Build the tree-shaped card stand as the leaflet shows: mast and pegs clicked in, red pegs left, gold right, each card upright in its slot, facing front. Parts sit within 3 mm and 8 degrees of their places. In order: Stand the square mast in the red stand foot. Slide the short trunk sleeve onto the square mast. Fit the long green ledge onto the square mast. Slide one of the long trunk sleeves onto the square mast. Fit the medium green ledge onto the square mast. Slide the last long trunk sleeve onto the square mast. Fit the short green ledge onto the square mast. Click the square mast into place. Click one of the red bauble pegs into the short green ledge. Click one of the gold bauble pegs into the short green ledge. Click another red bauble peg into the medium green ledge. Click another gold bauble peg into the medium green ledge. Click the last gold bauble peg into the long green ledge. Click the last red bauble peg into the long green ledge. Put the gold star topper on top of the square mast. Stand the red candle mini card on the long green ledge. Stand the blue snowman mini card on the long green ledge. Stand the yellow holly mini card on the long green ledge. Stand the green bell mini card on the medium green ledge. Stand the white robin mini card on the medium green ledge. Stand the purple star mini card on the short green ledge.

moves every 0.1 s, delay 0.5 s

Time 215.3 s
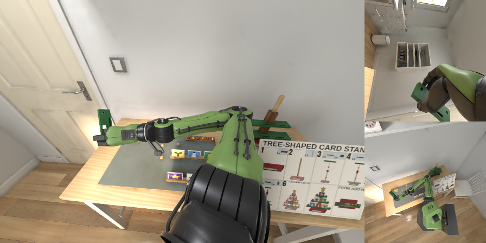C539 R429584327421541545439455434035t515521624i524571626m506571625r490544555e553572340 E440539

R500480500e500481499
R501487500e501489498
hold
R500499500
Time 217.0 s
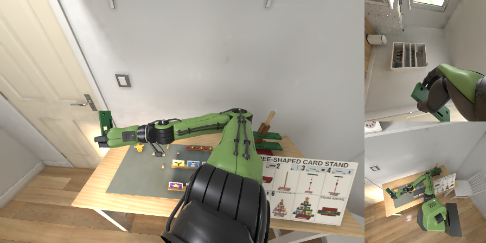C539 R429585327421540545440455434035t515521624i524571626m506571625r490544555e553574339 E440539

B500500498
B500500491
B499500479
B499500466
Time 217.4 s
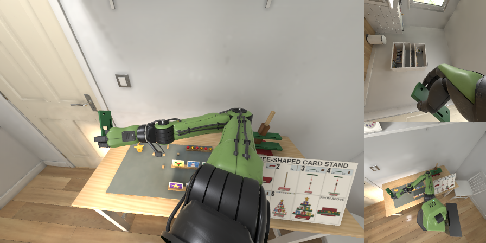C539 R429585327421540545440455434035t515521624i524571626m506571625r490544555e553574339 E440539

B498500454
B498500445
R501500500 B497500436
R500500500500501500500 B497500429
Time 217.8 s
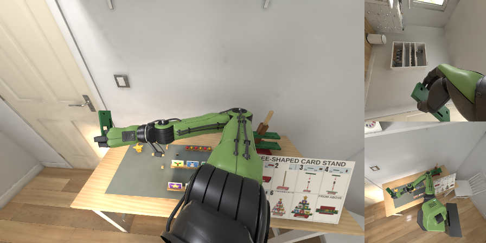C539 R429585327421541545439455434035t515521624i524571626m506571625r490544555e554574339 E440539

B497500425
R500499500 B497500423
B496500422
B496500423
